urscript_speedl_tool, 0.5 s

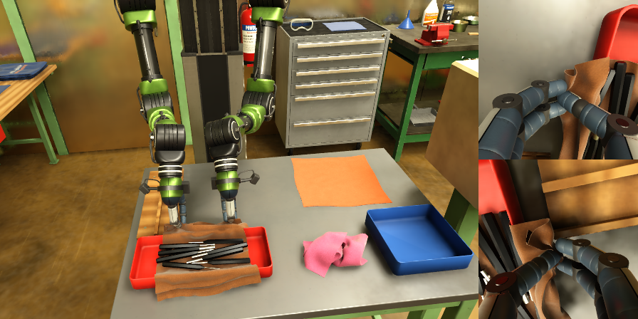R -192 661 723, 1 100 1, 0 -1 100, 0, tips 0 -6 146, 12 6 147, -12 4 147. L -51 662 738, 1 100 -3, 13 -3 -99, 0, tips 0 8 143, 12 0 145, -12 3 143. Base. Camera 1560, -2 54 84, 100 4 0

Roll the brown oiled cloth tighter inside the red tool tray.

speedl(in_tool([0.002, 0.023, 0.000, 0.00, 0.00, 0.00]), a=5) # right
rq_move(225) # right
set_thumb([0.000, -0.076, 0.028]) # right
set_index([0.000, 0.060, 0.019]) # right
set_middle([0.000, 0.069, 0.022]) # right
speedl(in_tool([0.000, -0.024, 0.000, 0.00, 0.00, 0.00]), a=5) # left
rq_move(217) # left
set_thumb([0.000, 0.059, 0.026]) # left
set_index([0.000, -0.067, 0.020]) # left
set_middle([0.000, -0.063, 0.019]) # left
set_base([0.000, 0.000, 0.000])
